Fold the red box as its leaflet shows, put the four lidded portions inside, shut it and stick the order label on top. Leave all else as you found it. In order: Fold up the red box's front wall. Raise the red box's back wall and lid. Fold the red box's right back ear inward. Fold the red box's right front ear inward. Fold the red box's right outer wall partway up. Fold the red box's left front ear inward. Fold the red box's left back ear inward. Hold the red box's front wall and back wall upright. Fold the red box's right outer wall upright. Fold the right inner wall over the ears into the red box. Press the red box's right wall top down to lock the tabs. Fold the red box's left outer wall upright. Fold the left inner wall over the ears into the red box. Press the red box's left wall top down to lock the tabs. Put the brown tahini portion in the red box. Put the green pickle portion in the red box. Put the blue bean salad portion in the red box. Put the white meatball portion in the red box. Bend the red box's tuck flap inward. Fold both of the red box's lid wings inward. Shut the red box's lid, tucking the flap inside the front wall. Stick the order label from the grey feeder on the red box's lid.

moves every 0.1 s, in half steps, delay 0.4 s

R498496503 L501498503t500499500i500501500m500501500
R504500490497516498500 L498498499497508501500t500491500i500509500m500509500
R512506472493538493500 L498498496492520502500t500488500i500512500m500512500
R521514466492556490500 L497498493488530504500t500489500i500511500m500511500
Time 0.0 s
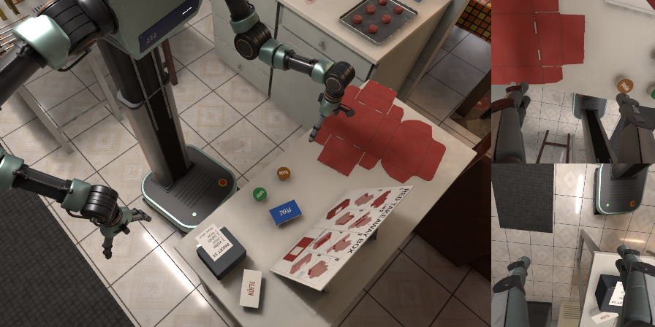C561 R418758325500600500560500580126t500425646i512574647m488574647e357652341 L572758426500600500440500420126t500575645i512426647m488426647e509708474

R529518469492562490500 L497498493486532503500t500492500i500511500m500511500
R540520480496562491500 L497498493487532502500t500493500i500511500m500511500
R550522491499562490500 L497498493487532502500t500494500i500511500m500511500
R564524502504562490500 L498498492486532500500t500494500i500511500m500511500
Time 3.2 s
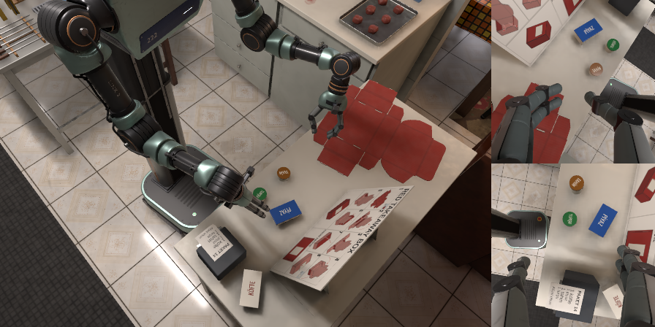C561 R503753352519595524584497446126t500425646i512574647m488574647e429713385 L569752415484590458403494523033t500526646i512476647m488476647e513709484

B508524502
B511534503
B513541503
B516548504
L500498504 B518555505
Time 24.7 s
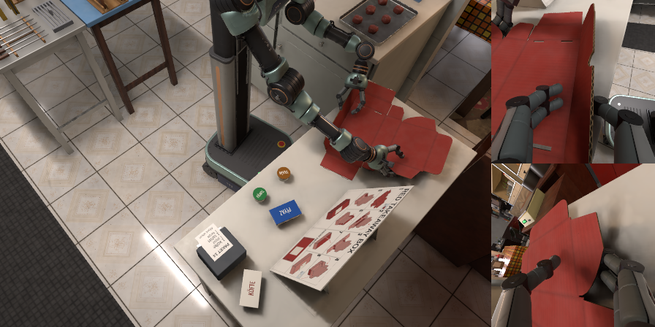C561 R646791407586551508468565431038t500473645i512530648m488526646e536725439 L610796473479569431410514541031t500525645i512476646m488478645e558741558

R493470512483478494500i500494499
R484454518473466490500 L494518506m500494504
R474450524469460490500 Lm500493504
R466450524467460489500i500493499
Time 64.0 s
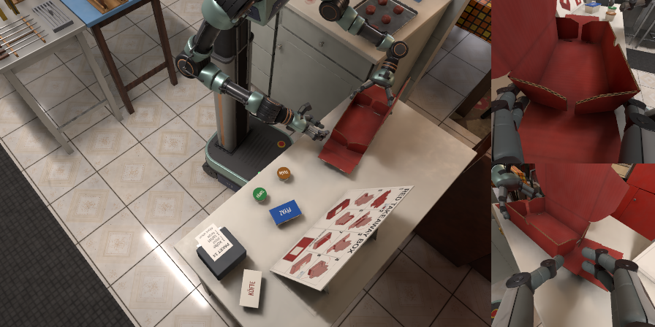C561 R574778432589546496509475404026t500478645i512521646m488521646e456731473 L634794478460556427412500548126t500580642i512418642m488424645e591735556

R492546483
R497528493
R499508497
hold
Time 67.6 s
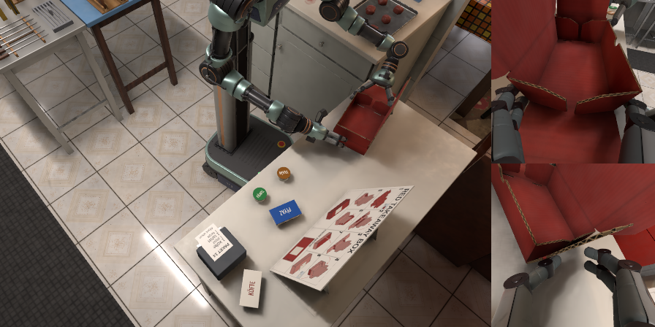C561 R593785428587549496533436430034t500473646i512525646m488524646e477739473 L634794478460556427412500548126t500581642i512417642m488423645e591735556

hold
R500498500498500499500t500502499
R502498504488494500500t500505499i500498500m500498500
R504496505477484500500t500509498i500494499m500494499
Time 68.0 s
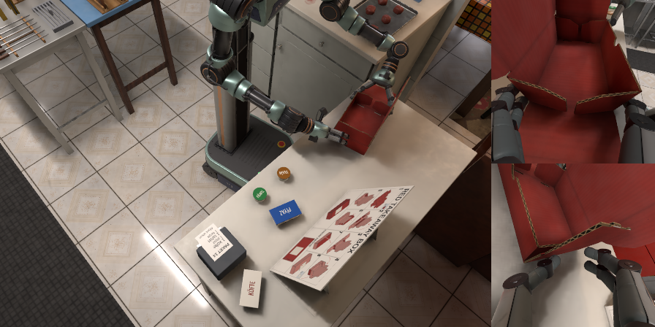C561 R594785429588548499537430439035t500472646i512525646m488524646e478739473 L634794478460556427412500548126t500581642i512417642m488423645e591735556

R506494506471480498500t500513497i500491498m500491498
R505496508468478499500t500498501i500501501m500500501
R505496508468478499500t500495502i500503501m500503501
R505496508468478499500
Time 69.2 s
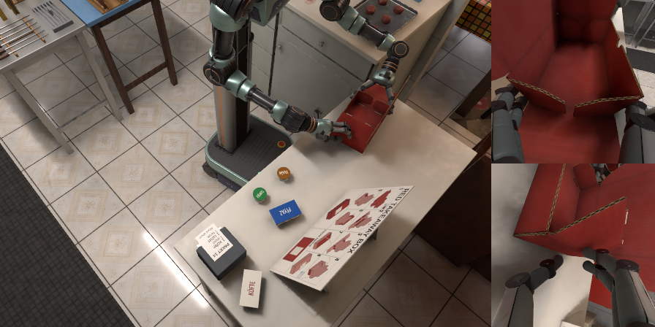C561 R597783431588548503548412496028t500477645i512521646m488522647e481740473 L635794479460556428413500548126t500581642i512417641m488422645e592735556

R505504508467476503500
R503504507469476504500
R501506506469478504500i500498500
R503504507469478504500i500496499
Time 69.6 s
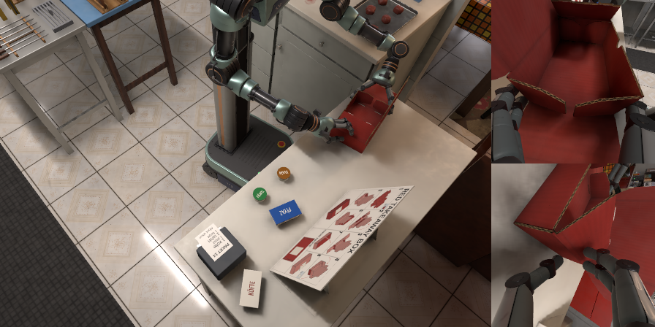C561 R599783433586550505548415523029t500477645i512524647m488522647e483740474 L634794479460556428413500549126t500581642i512417641m488422645e592735556

R503504507469476504500
R501504506469476504500t500499500i500496498m500502500
R502506504469476504500
R502504504469476504500t500499500
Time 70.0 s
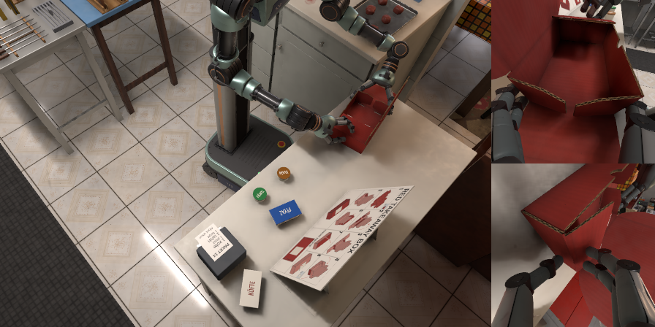C561 R600784434584553508543424549031t500477645i512527648m488522647e485740474 L634794478460556428413500549126t500581642i512418642m488423645e592735556

R501506503470474507500i500496499
R502506501471476508500i500496499m500499500
R507510500477480514500m500499500
R511512497482484522500i500496499
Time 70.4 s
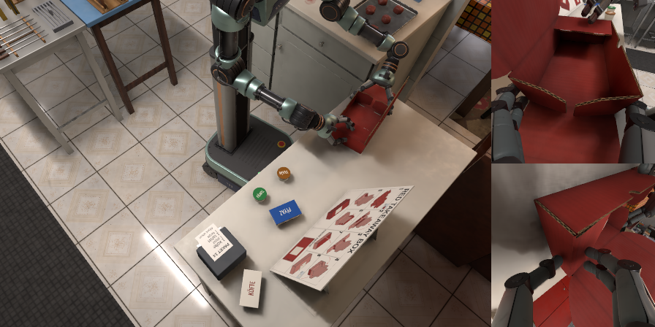C561 R601785435581557510534439571031t500476645i512525647m488524647e487741474 L634794478459556428413500549126t500581642i512418642m488423645e592735556

R514516492491490530500
R515518491499496532500i500496500
R512512491500500523500i500495500
hold
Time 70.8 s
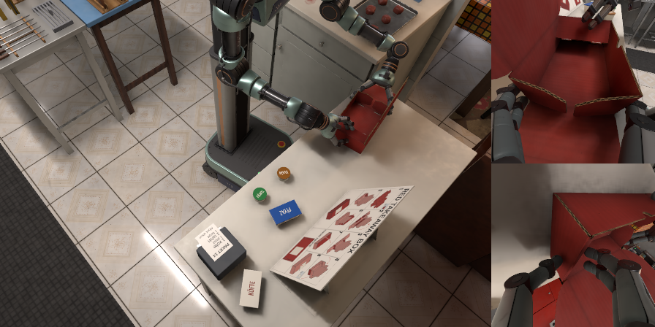C561 R602786435575565511526455586031t500475645i512524646m488523647e491741473 L634794478460556428413500549126t500581642i512418642m488423645e592735556

Rt500501500
Ri500494499
R497502498501502503500t500499500i500496499m500502500 L496498500t500498501i500503502
R494506487500504512500 L490498489t500499500i500501501
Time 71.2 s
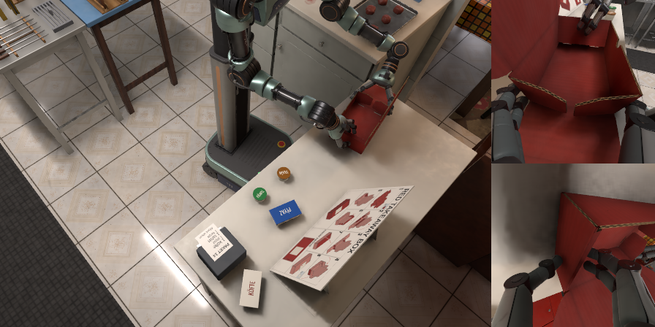C561 R604789434562578512530462588032t500475645i512525647m488523647e502741471 L634794478460556427413500549126t500581642i512418642m488423645e592735556

R491510476501506522500 L483498478t500501500i500500499m500499500
R488512469499506528500t500499500 L480498471t500503498i500499498m500498498
R488512467498506529500 L480498468t500504498i500497498m500496498
R488514469498506529500i500497500 L481498470t500503498m500497498
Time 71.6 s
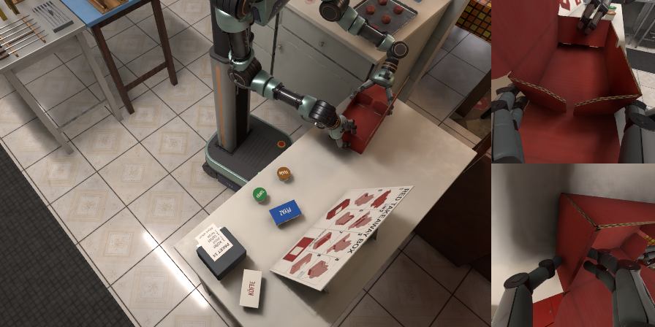C561 R604789434561579512531463587032t500475646i512524647m488524647e502741471 L634794478460556427413500548126t500581642i512417642m488423645e591735556

R488514469498506529500 L482498472i500499500m500495497
R490512470498506529500i500498500 L479498473i500502502
R490512470498506529500 L479498473
R489512472498506529500 L479498473i500502501
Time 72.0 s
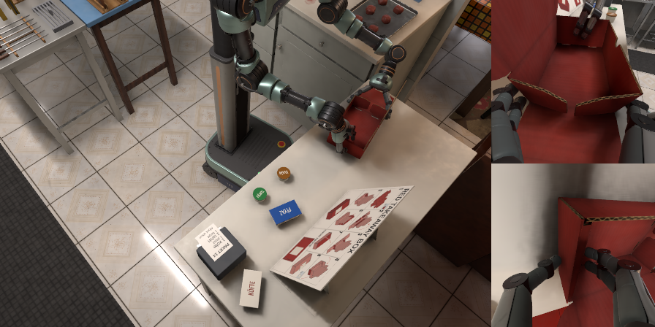C561 R602792428545589509541470586034t500474646i512524646m488525647e508740467 L630794472460556427413500549126t500584640i512415640m488420643e589735553

R489510472498506527500i500499500m500496500 L481498474
R491506480500504514500m500492500 L489498484
R493500489505502503500t500514496i500490497m500490497 L494498494
R494498494507500497500t500527489i500480493m500483493
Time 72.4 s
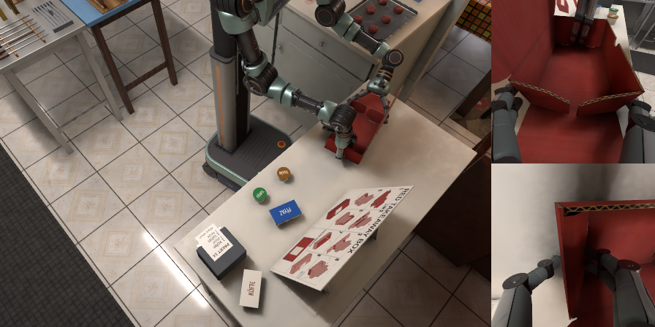C561 R600795422526596507549480585034t500473646i512524646m488525647e516738461 L626794466460556427413500549126t500585640i512416641m488417641e586736549

R494498494505500496500t500534483i500475490m500476489
R496498495506500494500t500528485
R495498497506500494500t500529485i500475490m500475490
R495498497508500495500t500525487
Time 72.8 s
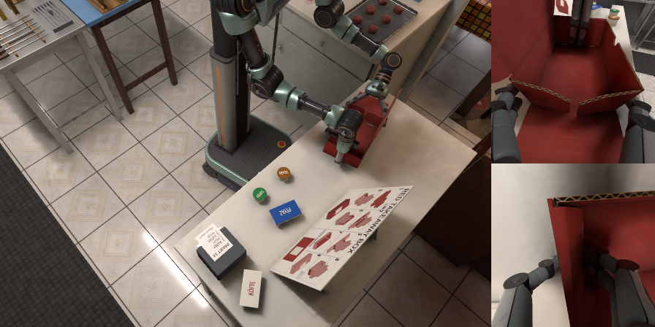C561 R598796418517598509553484583025t500478644i512520645m488520646e521737456 L625794463460556428413500549126t500585640i512417641m488416641e585736547

R497496498508500495500t500519491i500482493m500481493 Lt500499501
R498498496508500495500t500520491i500481492m500480492
R498498496506500494500t500520490i500480491m500479490 Lt500498501
R497498498505500496500t500522489i500479490m500478489 Li500502501
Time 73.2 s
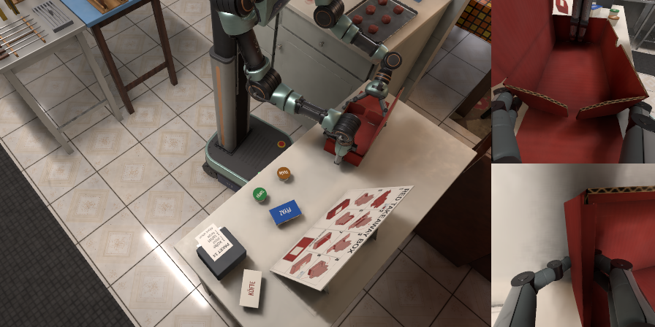C561 R597796417520597512552479582003t500491640i512510643m488511643e519737453 L625794463460556428413500549126t500586639i512416640m488416641e585736547

R496498500504500498500 Lt500498501
Rt500522488i500478489m500477488
R499496502501500498500
R499496502
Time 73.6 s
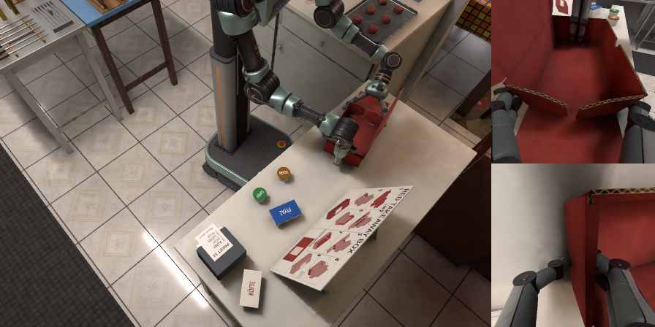C561 R597796416523596517551473581003t500491641i512510644m488511645e517737450 L625794463460556428413500549126t500585640i512416640m488416641e585736547

Li500503501
L499498502
Ri500477488m500476488
L498496503i500502502
L495494504
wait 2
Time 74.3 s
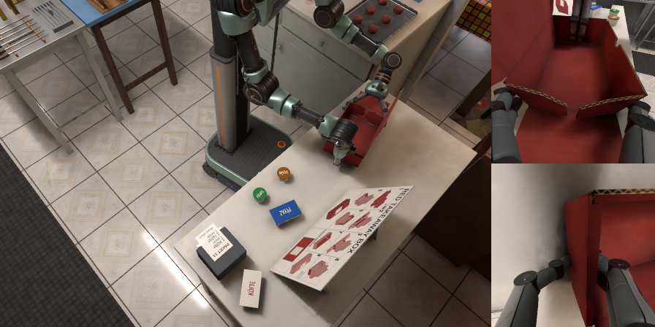C561 R597796416524595519551471581003t500491642i512511645m488512645e516737449 L625794463460556428413500549126t500585640i512417641m488416641e585736547

L498498503
Li500503501
Li500504501
Rt500521489i500477487m500476487 Lt500498501
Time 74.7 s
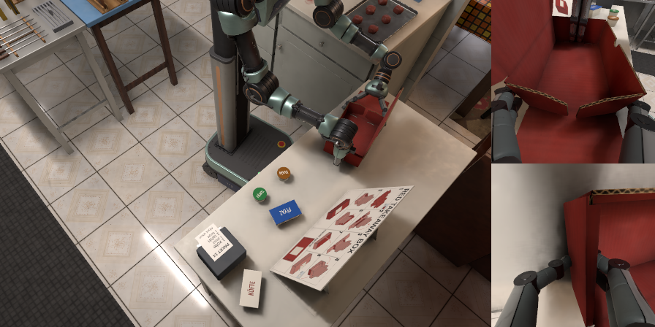C561 R597796416524595519551471581003t500491642i512510645m488511645e516737449 L624793463460556427413500549126t500585640i512416641m488416641e584736548

hold
Li500502501
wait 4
R501498503496500502500t500512495i500486494m500486494 Lt500507494i500493495m500492494
R501498506491500506500t500501500i500499500m500499500 Lt500512490i500488492m500489493
R502498508489500507500t500499500i500501500m500501500 Lt500512490i500488491
R502498508489500507500t500498500i500502500m500503500 Lt500506496i500493496
R502500508488500509500t500497499i500503499m500503499 Lt500501500i500498499
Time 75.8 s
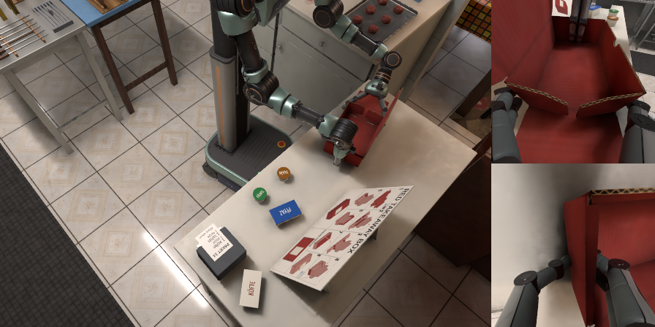C561 R597796416524595519551471581003t500491642i512510645m488511645e516737450 L624793464460556428413500549126t500584640i512417641m488416641e584736548

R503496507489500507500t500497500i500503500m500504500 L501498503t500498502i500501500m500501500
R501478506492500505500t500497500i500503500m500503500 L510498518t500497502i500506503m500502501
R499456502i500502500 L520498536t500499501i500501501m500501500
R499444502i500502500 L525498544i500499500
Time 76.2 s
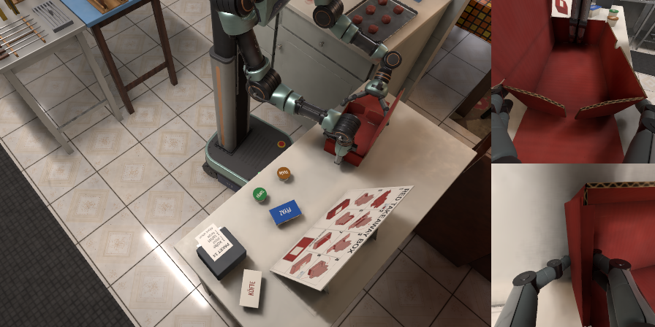C561 R597796417520597512552479583007t500488643i512513646m488514646e519737453 L624793464460556428413500549126t500596631i512406634m488406634e584736548

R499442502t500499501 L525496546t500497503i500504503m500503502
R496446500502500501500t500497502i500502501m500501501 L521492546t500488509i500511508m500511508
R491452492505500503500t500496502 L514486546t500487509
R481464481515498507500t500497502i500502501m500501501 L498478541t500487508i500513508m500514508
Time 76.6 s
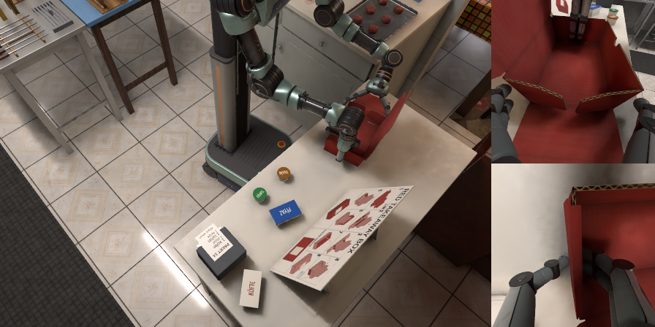C561 R598792418516598506553486584014t500485643i512516645m488517645e521736457 L626793467460556428413500549126t500594633i512409635m488407635e586736550

R475476475521496508500t500498501 L484468537t500488506i500514506m500514506
R479488480515498507500 L477462533t500490504i500513504m500513504
L474462531t500493502i500511502
R496498502502500501500t500499500 L475462532t500495501i500513501m500512501
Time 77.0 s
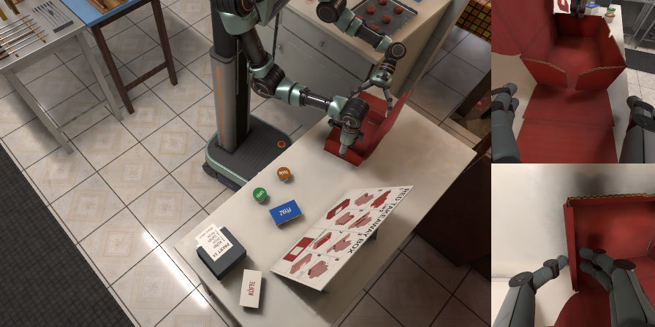C561 R597781417515599508553485584018t500482644i512518646m488518646e522736456 L631792476460556427413500549126t500585640i512415640m488415640e588736556

L475464532t500496500i500513500m500514501
L485478521t500494500i500512500m500513501
R498498499 Lt500490500i500511500m500512500
Lt500490500i500512500m500511500
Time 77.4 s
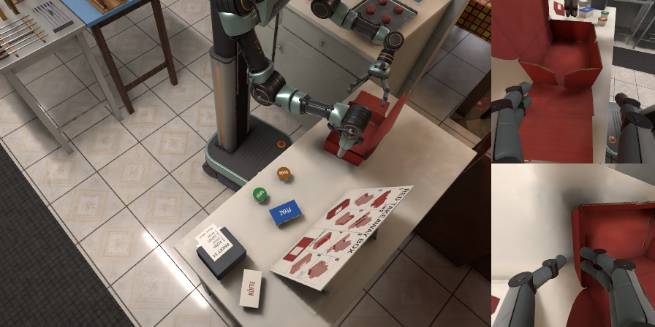C561 R594779414511598517553480583021t500481645i512519646m488519647e522735447 L628786483460556428413500548125t500572646i512431646m488430646e583738566

Lt500491500i500512500m500511500
Lt500492499i500512500m500512500
Lt500491499i500512500m500512500
Lt500491500i500512500m500512500
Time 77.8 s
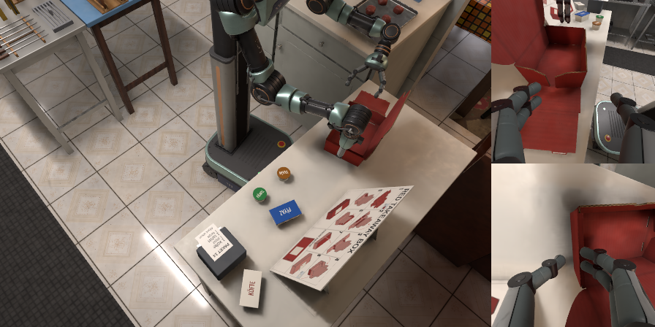C561 R594778414511598517553480583022t500480645i512519646m488519647e522734447 L624781488460556427413500549102t500565646i512446647m488445647e580738571

R496498502 Lt500490500i500512500m500512500
Lt500490500i500512500m500512500
Lt500490500i500512500m500513500
Lt500488500i500505500m500506500
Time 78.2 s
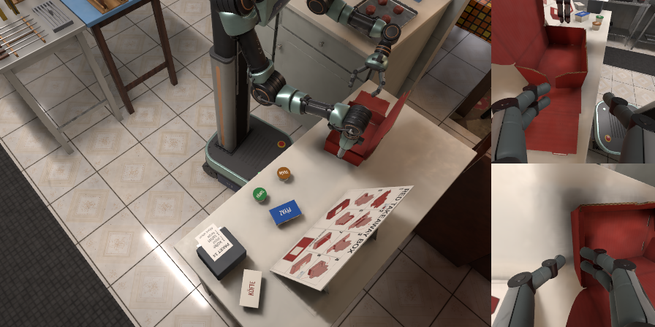C561 R594778414511598517552480583022t500480645i512519646m488519647e522734447 L625781487460556427413500549076t500553646i512460647m488459647e580738571

Lt500488500i500505500m500506500
Lt500488500i500502500
Lt500491500i500501500m500502500
Lt500490497i500509497m500509497
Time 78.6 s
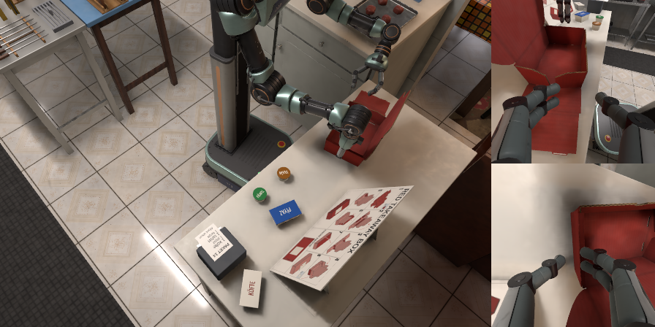C561 R594778414511598517552480583022t500480645i512519646m488519647e522735447 L624781488460556428413500549050t500541646i512474647m488473647e580738571

R499500502 Lt500496500i500501500m500501500
R501508503500498500500 Lt500492498i500506498m500506498
R500516504 Lt500484495i500510497m500510497
R500520504 Lt500501501i500497501m500497501
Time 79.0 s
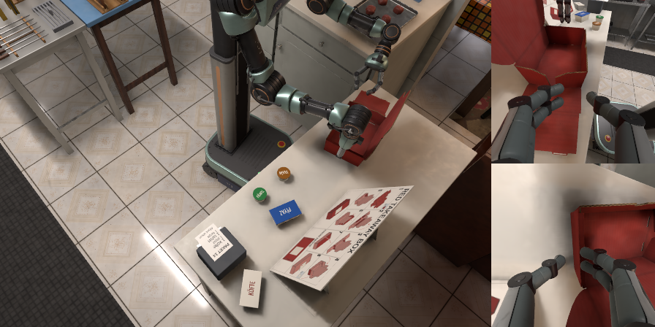C561 R594778414511598517552480583022t500480645i512519646m488519647e522735447 L625781488460556427413500549032t500527646i512478647m488479647e580738571

R499520502
R497520501
R497524498i500501501m500502501
R497526498 Lt500501500
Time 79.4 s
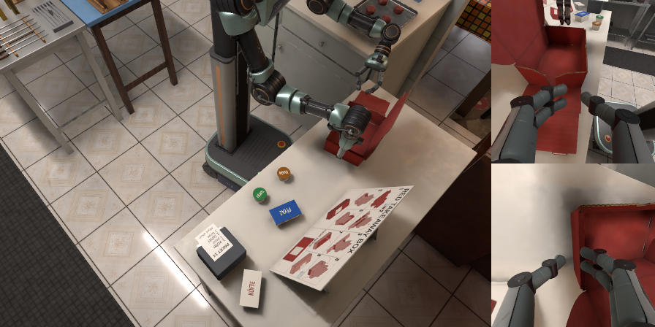C561 R594780414510598518552480583022t500480645i512519646m488519647e522735448 L625781488460556427413500549014t500517643i512485645m488486645e580738571

Ri500502502 Lm500499500
Rm500502502
hold
hold
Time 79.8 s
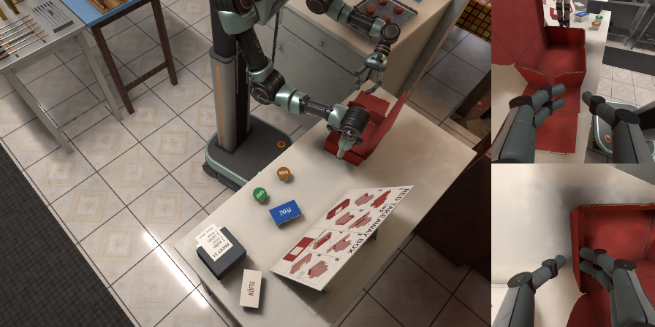C561 R594781415512598518551479583021t500480645i512518645m488518645e522734447 L624781488460556427413500549025t500522645i512480647m488480647e581738571

R497498498i500502503m500502503 L497502520496474500500
R496476500498502503500t500496500i500506503m500507503 L494502541490450501500
R496460510504512505500i500506502m500507502 L488500556486438500500
R495456523510524506500i500503499m500503499 L485498559484438499500
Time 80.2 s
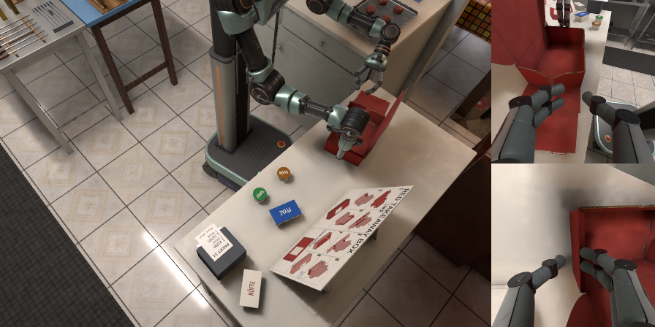C561 R594782415512598519551478583021t500480645i512519645m488518645e522734447 L624781488460556427413500549026t500522645i512479647m488479647e581738571

R496470533520538510500i500500499m500500499 L483502558484438499500
R499488539528550515500i500499499 L486502553486438500500
R499498539532556517500 L488504549486436500500
R498502541533556516500 L490508546487438499500
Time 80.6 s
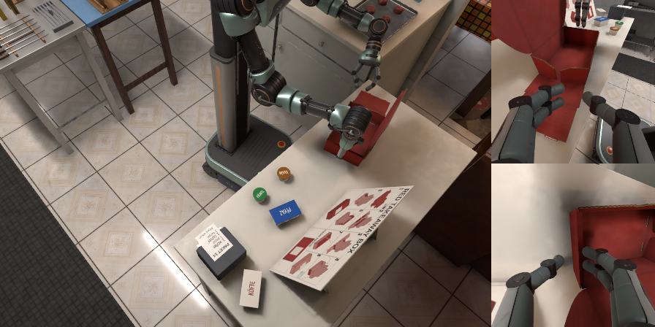C561 R594778415510598519554478581029t500477645i512523648m488523648e522735447 L625781494481552416403502523026t500522645i512479647m488479647e570737587

R496502545533556516500 L490524539487448499500
R495498546533558516500 L490540527491462499500
R495498546533558516500 L494556513496478500500
R498500546533558516500 L497558501
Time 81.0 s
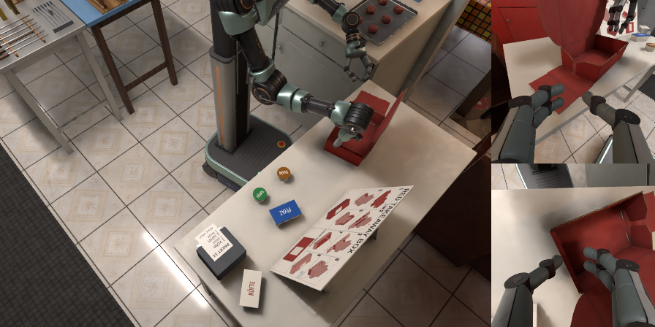C561 R594774423510594533579473555030t500476645i512523647m488524647e523734447 L623782505520543412402502478026t500522645i512479647m488479647e551730602

R498500546533558516500 L498538496
R498500546532556517500 L498514499
R495500546533556516500
R495502546531554515500 L497498501
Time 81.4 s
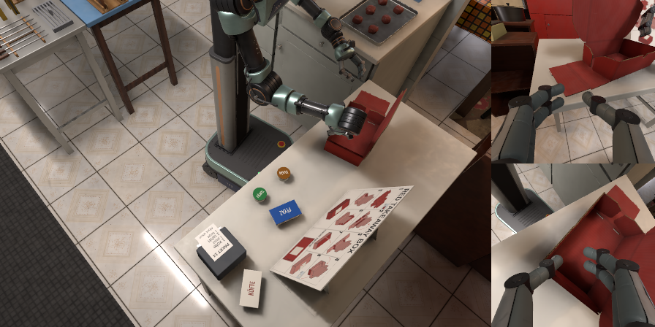C561 R594774433516586548596475512030t500476645i512523647m488524647e519736448 L622789511545537419412500452026t500522645i512479647m488479647e539729599

R494518536525542513500
R498536522516526508500t500503500i500497499m500496499
R498550511508514503500t500506498i500494498m500494498
R498556503t500502501i500497500m500497500
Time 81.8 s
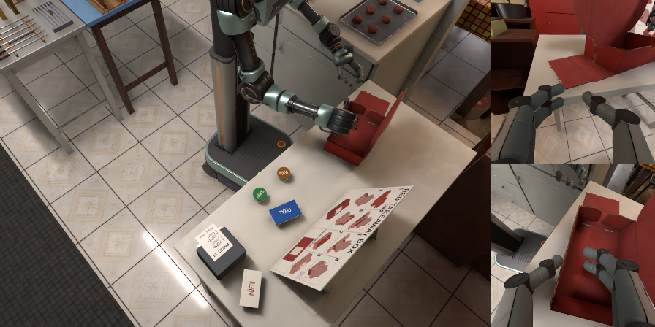C561 R594774442528576558594489468030t500476645i512523647m488524647e511739452 L622794511545537419413500451026t500522645i512479647m488479647e539731596

R498550499t500507498i500494498m500494498
R498544499t500498501i500501501m500501501
R497540501t500499501
R497538501t500501501i500498501m500498501
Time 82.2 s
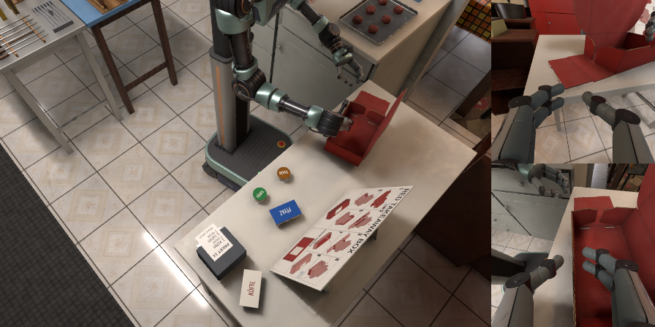C561 R594781448537571560585500448025t500478645i512521646m488521646e506740457 L622794511545537419413500451026t500522645i512479647m488479647e539731596

R497522501t500504500i500496500m500495500
Rt500505500i500495500
Rt500505500i500495500m500495500
Rt500504500i500495500m500495500
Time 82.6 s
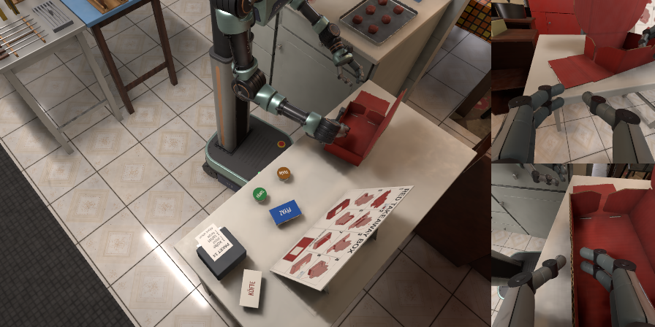C561 R594791448537571560585500447022t500480645i512519646m488519646e506740456 L622794511545537419413500451026t500522645i512479647m488479647e539731596

Rt500505500i500495500m500495500
Rt500505500i500495500m500495500
Rt500505500i500495500m500495500
Rt500505500i500495500m500495500
